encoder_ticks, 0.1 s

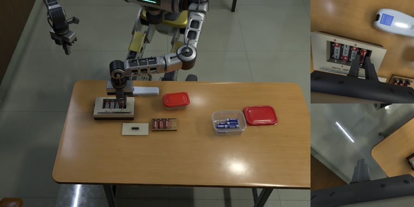R joints 78 71 -71 116 90 -99 51, 379 -310 677, 0 0 -100, 11 99 0, 0. L joints 75 11 -83 72 75 -90 82, 496 18 574, -1 0 -100, -36 93 0, 15. Torso joints 108. Base. Camera 1350 530 1755, -59 -24 -77, -36 93 -1
2934,2854,1239,3373,3070,926,2629,0,2907,2170,1106,2865,2904,1024,2975,15,108,0,0,2048

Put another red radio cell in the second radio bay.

2935,2854,1239,3373,3070,926,2629,0,2923,2202,1122,2900,2918,1000,2974,18,108,0,0,2048
